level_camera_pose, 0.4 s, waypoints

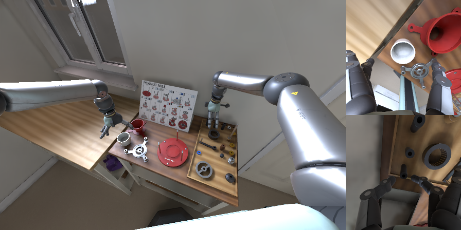R 264 595 568, 0 100 1, -5 1 -100, 34, tips 0 -27 145, 23 103 129, 0 25 146, -23 103 129. L -326 575 430, 1 100 0, 95 -1 31, 126, tips 0 76 145, 23 -101 131, 0 -74 147, -23 -101 131. Base. Camera 694, 0 71 70, 100 0 0
R566649392500600501495501400034t500500500i500500500m500500500r500500500 L418644358501600500595499531126t500500500i500500500m500500500r500500500 B500500500

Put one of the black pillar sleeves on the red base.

R565658391500600501496501400034i500501499r500501499 Li500498498r500498498
